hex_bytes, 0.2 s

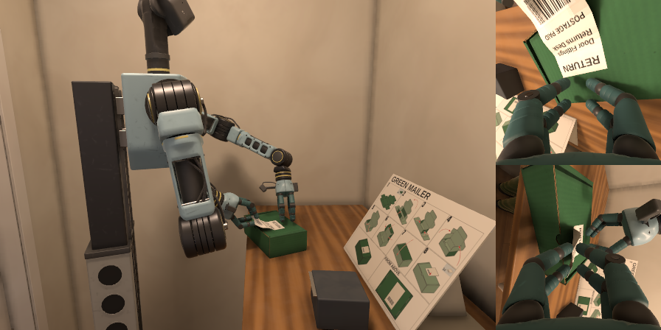R 11 361 963, 80 50 34, 46 -87 19, 3, tips 19 -15 131, 19 4 131, -19 5 131, -19 -21 131. L 135 384 1003, 5 90 -43, 4 43 90, 21, tips 18 18 131, 19 -19 131, -19 -19 131, -19 19 131. Base. Camera 1260, 0 19 98, 100 1 0

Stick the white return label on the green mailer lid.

800800800800800800FFF8028207F58007E37F28007DD7EC8008207FA800800800800800800A46800800800800800800800800800800800800800800800
